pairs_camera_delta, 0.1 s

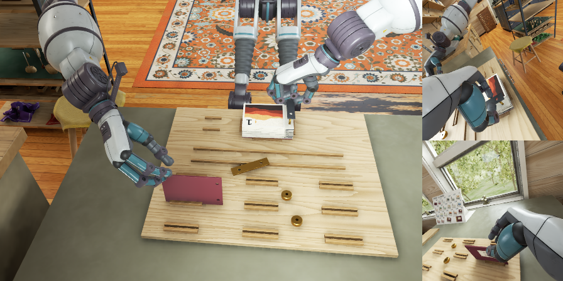R -104 57 851, 80 49 36, -12 70 -70, 16, tips 22 40 153, 30 77 155, 5 76 154. L 217 -101 1062, 5 71 70, 100 1 -8, 5, tips 24 -39 133, 27 -75 135, 9 -55 79. Base. Camera 772, -5 -71 -70

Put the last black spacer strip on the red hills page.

R: position x=+0 y=+0 z=+0 grip=+1 thumb thumb_x=+0 thumb_y=+0 thumb_z=+0 index index_x=+0 index_y=+0 index_z=+0 middle middle_x=+0 middle_y=+0 middle_z=+0 | L: position x=+0 y=+1 z=+1 rotation rx=-0.1 ry=+0.1 rz=+0.6 grip=-5 thumb thumb_x=+1 thumb_y=-8 thumb_z=-4 index index_x=+1 index_y=+8 index_z=-4 middle middle_x=+0 middle_y=+0 middle_z=+0 | base forward=+0 left=+0 turn_left=+0.0
